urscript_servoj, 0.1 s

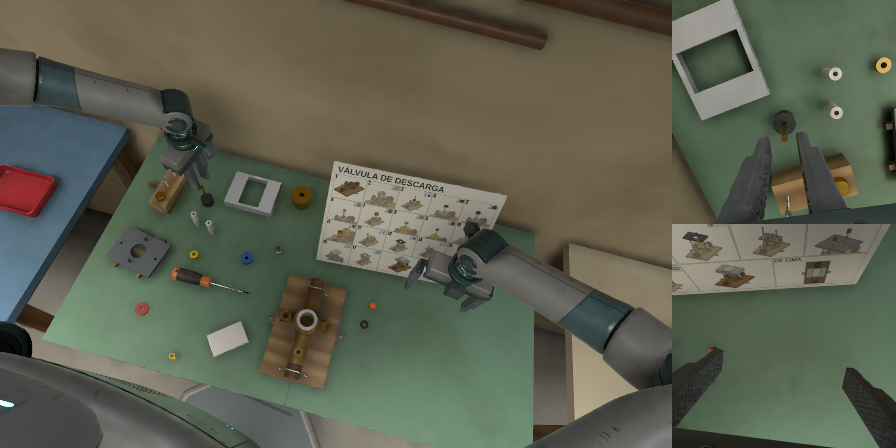R joints 86 53 -119 107 77 -60 58, 534 -337 149, 0 0 -100, 0 -100 0, 128. L joints 83 45 -118 92 83 -57 -44, 597 326 121, 0 0 -100, -100 8 0, 28. Torso joints 926. Base. Camera 165 -131 1037, 45 8 -89, 36 -93 10
servoj([1.4992, 0.9216, -2.0814, 1.8600, 1.3409, -1.0440, 1.0129]) # right
rq_move(0) # right
servoj([1.4487, 0.7883, -2.0605, 1.6104, 1.4400, -0.9963, -0.7711]) # left
rq_move(200) # left
set_torso([0.926])
set_base([0.000, 0.000, 0.0000])

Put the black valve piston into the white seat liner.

servoj([1.4234, 0.7763, -2.0609, 1.5852, 1.4320, -0.9777, -0.7756]) # left
set_base([0.000, 0.000, 0.0002])
